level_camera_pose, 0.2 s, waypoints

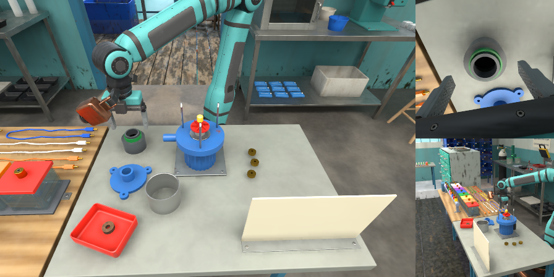R -253 482 604, 0 100 0, 100 0 4, 96. Camera 582, 1 66 75, 100 -2 0
R437620401500600500600500504096

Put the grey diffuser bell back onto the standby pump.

R437623401
